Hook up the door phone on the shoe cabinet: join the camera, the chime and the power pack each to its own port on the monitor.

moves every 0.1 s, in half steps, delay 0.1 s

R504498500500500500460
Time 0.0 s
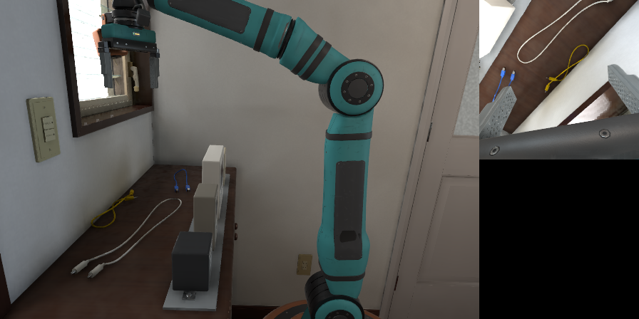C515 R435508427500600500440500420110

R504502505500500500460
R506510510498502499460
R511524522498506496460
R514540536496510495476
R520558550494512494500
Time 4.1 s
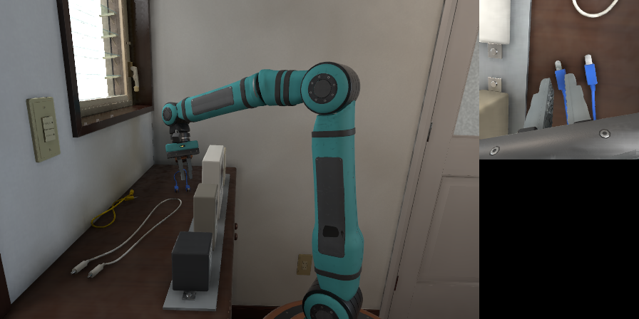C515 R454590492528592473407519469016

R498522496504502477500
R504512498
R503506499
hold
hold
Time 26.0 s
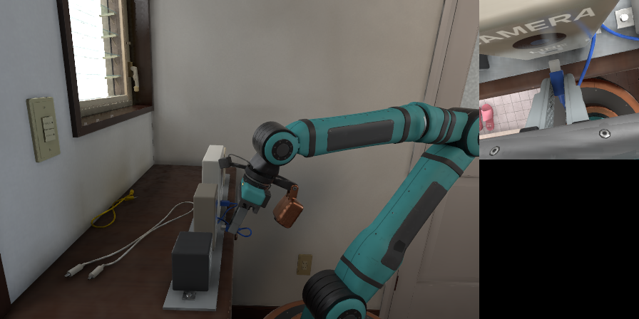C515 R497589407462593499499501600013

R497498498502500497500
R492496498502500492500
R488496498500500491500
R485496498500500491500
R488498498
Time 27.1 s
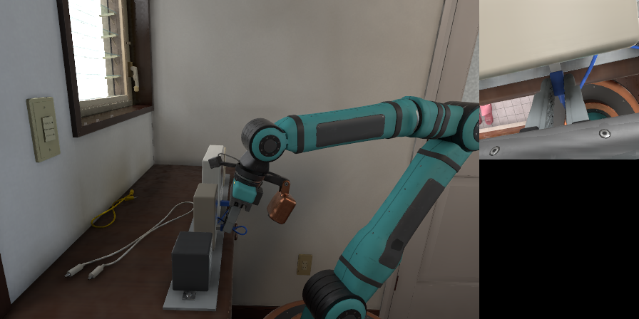C515 R494588407468595500499500600013

R480504498
R480506498
R483506497
hold
hold
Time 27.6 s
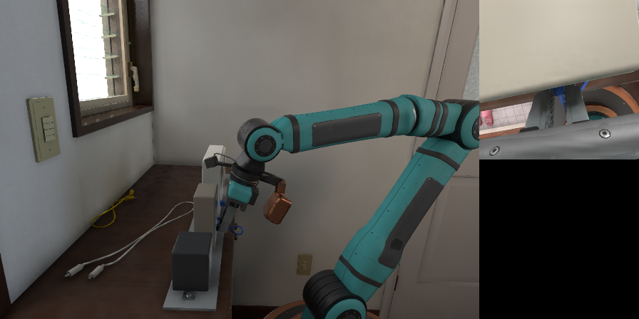C515 R492588407468595500499500600013

hold
R497502498
R501500498500500500512
hold
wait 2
R501496498
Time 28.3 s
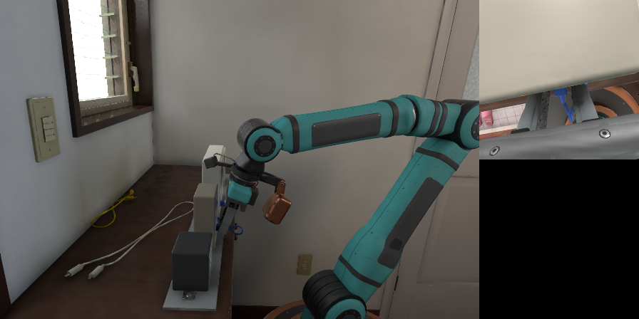C515 R492588407468595500499500600025

R503490499
R507482499500502500500
R513466498497512501500
R518452496497524501513
R523432492496544502500
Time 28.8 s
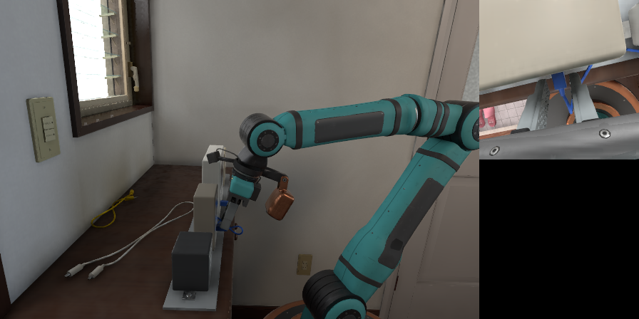C515 R493584407468595501504501600025

R526422491495560504500
R522418489494576506500
R519424490494586506500
R508432486494594506500
R497440485497600505500
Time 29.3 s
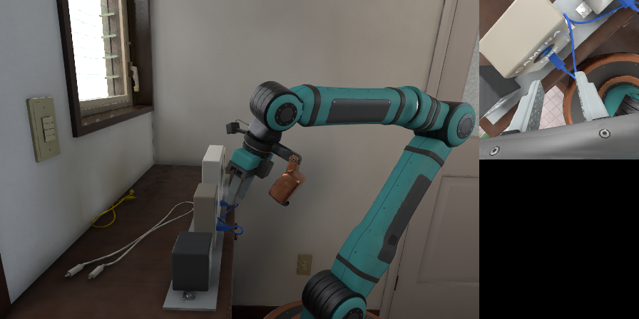C515 R499565405469594517562506578038

R483452481500606504500
R466464479502612504500
R452478475503616502500
R437488473503618499500
R430496474504620498500
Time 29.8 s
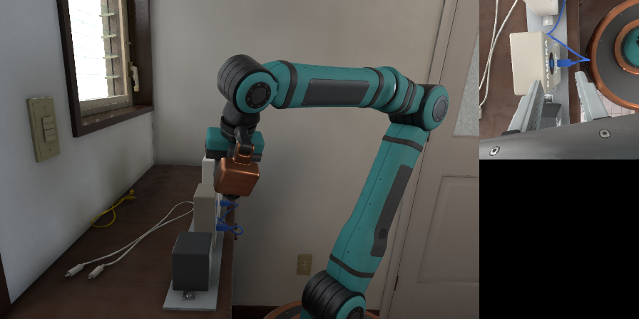C515 R490557400493593536600508499038

R427500475504618498500
R428504473502618497500
R431510472499618497500
R431516472499618497500
R432526473498616499500
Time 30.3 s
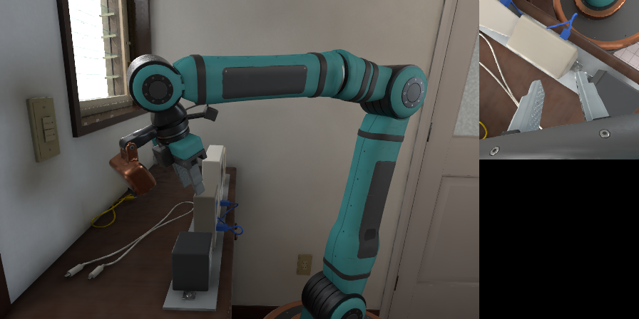C515 R473559394529592526556505417038

R433534472500616500500
R433542472499616502500
R433546469498616503500
R433548469498616503500
R432548471500616504500
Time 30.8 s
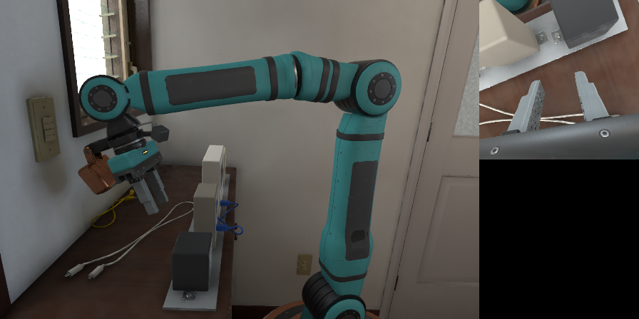C515 R456569387537593491466504406038

R427548470500616504500
R423546470502614505500
R417544472502612505500
R413540471502608505500
R411538475501606507500
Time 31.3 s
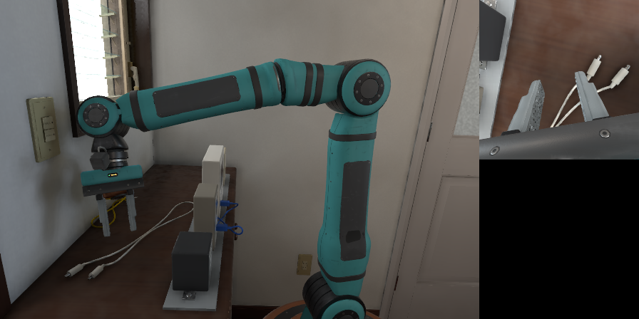C515 R437581380514594467405504470038

R416532478501596507500
R427528482502582505500
R444520485502564504500
R463514488502544504500
R479506493501526503500
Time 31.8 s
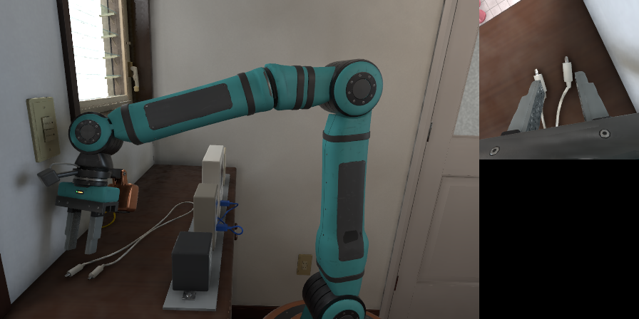C515 R422587376491594467404501529038

R492502498501512503500
hold
hold
hold
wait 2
R503496502
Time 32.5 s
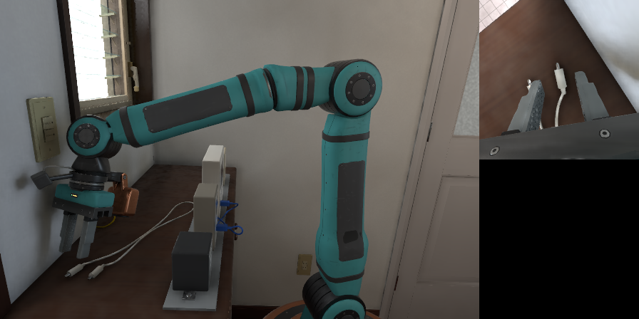C515 R420588376487594469407500537038

R505494503
hold
hold
hold
R503506499500500500486
R503516499
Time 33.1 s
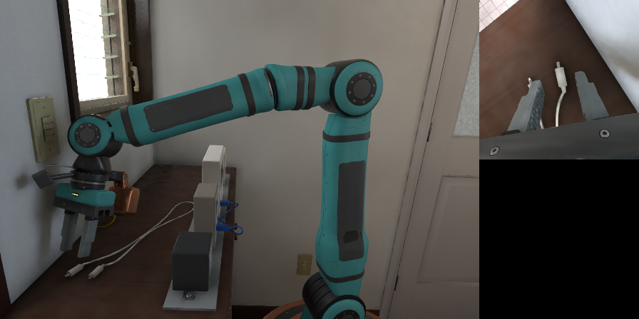C515 R420588376487594469407500537036

R501528498
R501536498
R503536499
R502532501
R502520501
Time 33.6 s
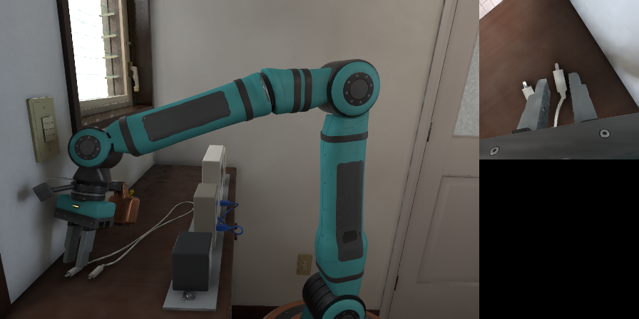C515 R420595376487594469407500537024

R502512501
hold
hold
R503498499
R503498499500500500476
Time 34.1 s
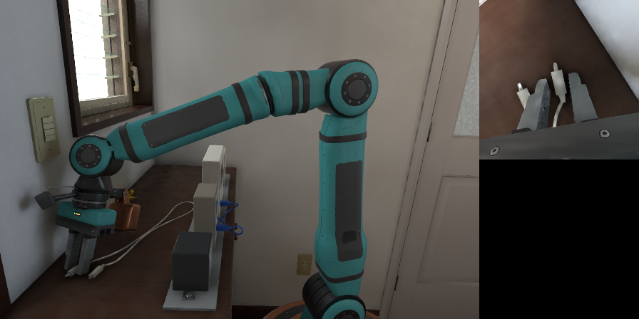C515 R420598376487594469407500537024

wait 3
R502498501
hold
hold
R502490501
R505482503500498500500
R512468511503492502500
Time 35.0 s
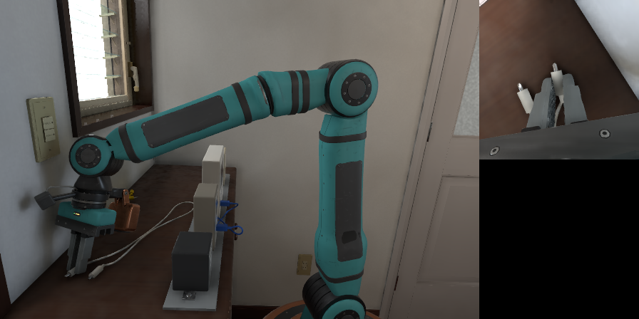C515 R420597376488594469407500537011

R521458523507486504500
R534448542515476506500
R545442558520468509500
R557440574525458512500
R567442584528452516500
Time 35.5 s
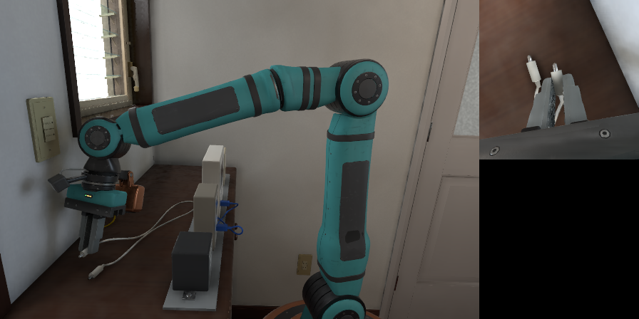C515 R426587384488596476402493519011

R573444590529448518500
R574446592528448523500
R573448594526450524500
R572450596523456524500
R566456602519470520500
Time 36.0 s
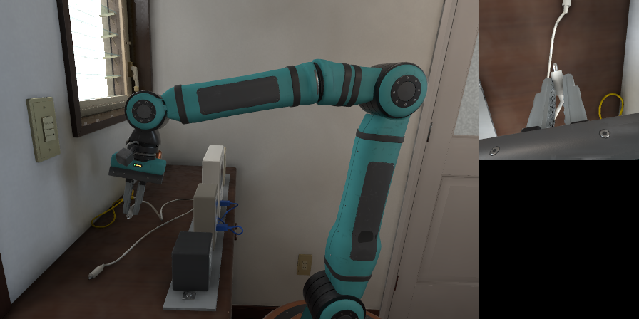C515 R443574405479597490406477476011

R557464606515488513500
R547474612510512503500
R539480614507532495500
R533488620502552488500
R526492625501564482500
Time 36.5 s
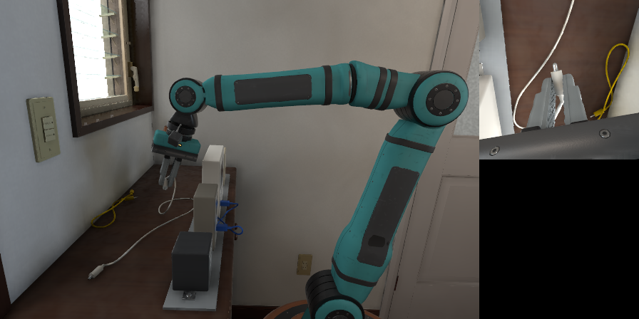C515 R454568431474596499406474476011

R522496627496572479500
R520496626494574478500
R523498626491574479500
R523496626488574480500
R523498626487576483500
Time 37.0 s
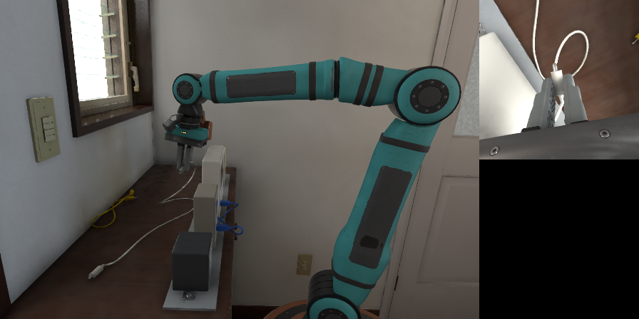C515 R460567460491599504406490532011

R525498622486576485500
R535500612484576491500
R548504598484576496500
R568508575486578504500
R582512553491578508500
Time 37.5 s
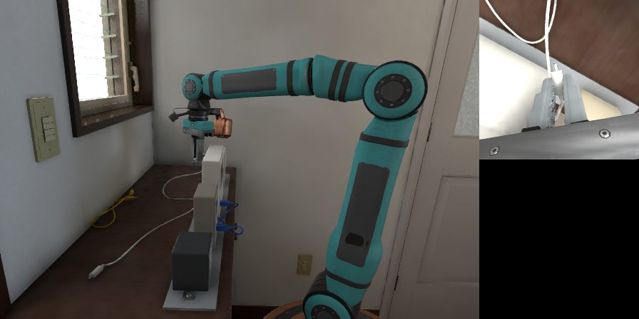C515 R468567486498600493441504580011

R601518529495578513500
R607524510498574515500
R604530487501564519500
R591534469504552521500
R568540449505534524500
